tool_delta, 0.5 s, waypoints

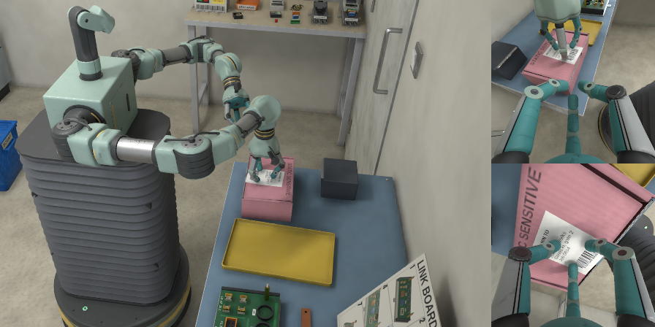R 81 964 1175, 3 100 2, -98 3 19, 43, tips 0 -30 147, 26 14 146, -26 15 146. L 13 906 1332, 22 55 -81, -81 -36 -46, 18, tips 0 17 146, 14 -8 147, -15 -9 146. Base. Camera 1055, 2 62 78, 100 -3 0

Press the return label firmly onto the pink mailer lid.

R500501511500500500499t500502499i498500500m502498499 L500499500500500500501t500500500i500500500m501500500 B500500500
